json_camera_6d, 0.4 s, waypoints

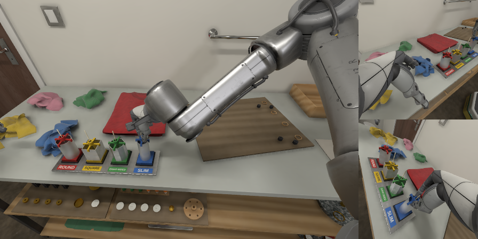R -125 55 561, -9 75 65, -58 -57 58, 5, tips 16 35 134, 17 63 136, 7 48 70, -11 45 62. L -623 69 520, 48 76 45, -30 62 -73, 104, tips 9 10 133, 25 -112 135, 7 -113 135, -11 -113 131. Base. Head -15 40. Camera 536, 0 -77 -64
{"right": {"position": [-0.125, 0.055, 0.561], "rotation": [-0.809, 0.324, -0.490, -0.580, -0.572, 0.580], "gripper": 0.005, "thumb": [0.016, 0.035, 0.134], "index": [0.017, 0.063, 0.136], "middle": [0.007, 0.048, 0.070], "ring": [-0.011, 0.045, 0.062]}, "left": {"position": [-0.623, 0.069, 0.520], "rotation": [0.828, -0.215, -0.518, -0.297, 0.616, -0.729], "gripper": 0.104, "thumb": [0.009, 0.010, 0.133], "index": [0.025, -0.112, 0.135], "middle": [0.007, -0.113, 0.135], "ring": [-0.011, -0.113, 0.131]}, "base": [0.000, 0.000, 0.000], "head": [-0.260, 0.695]}

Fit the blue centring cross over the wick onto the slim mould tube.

{"right": {"position": [-0.125, 0.056, 0.562], "rotation": [-0.809, 0.324, -0.491, -0.581, -0.572, 0.579], "gripper": 0.008, "thumb": [0.016, 0.032, 0.134], "index": [0.017, 0.065, 0.136], "middle": [0.007, 0.048, 0.070], "ring": [-0.011, 0.045, 0.063]}, "left": {"position": [-0.623, 0.069, 0.520], "rotation": [0.828, -0.215, -0.518, -0.297, 0.616, -0.730], "gripper": 0.104, "thumb": [0.009, 0.010, 0.133], "index": [0.025, -0.112, 0.135], "middle": [0.007, -0.113, 0.135], "ring": [-0.011, -0.113, 0.131]}, "base": [0.000, 0.000, 0.000], "head": [-0.259, 0.695]}
